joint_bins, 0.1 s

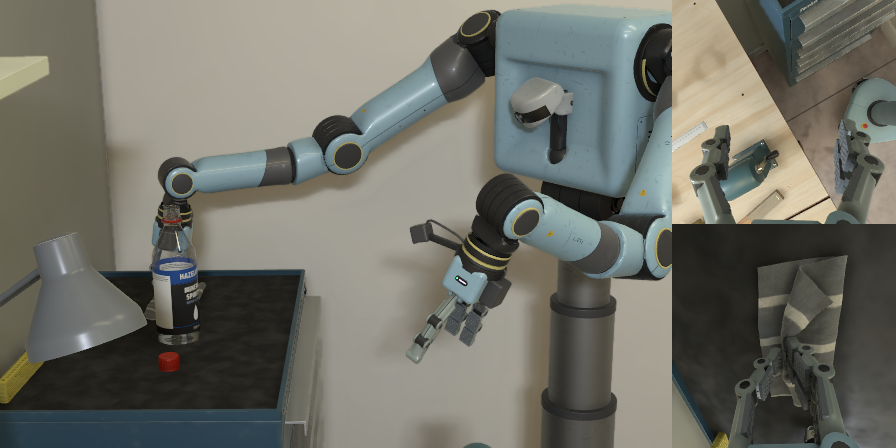R joints 49 24 37 12 -80 -66, 598 -520 25, 12 -11 -99, -72 67 -16, 4. L joints 41 13 76 34 -104 113, 608 254 153, 21 -37 -90, -94 -32 -9, 104. Torso joints 631. Camera 1569 1301 732, -58 -77 -27, -79 61 -2

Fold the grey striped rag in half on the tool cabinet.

134 128 118 127 132 126 35 128 128 128 128 128 128 255 128
